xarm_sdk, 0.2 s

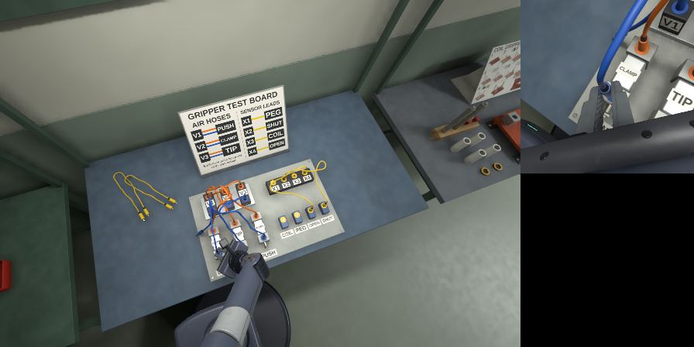R 337 -68 119, 44 44 -78, 70 -71 0, 13. Base. Camera 209 -142 1086, 35 -16 -92, -34 -94 3
arm.set_servo_cartesian([337.2, -68.1, 119.2, 179.8, -38.4, 44.9])
arm.set_gripper_position(97)
base.move(0.0, 0.0, 0.0)

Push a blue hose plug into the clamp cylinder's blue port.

arm.set_servo_cartesian([338.0, -67.7, 118.7, 179.8, -38.4, 45.0])
arm.set_gripper_position(1)
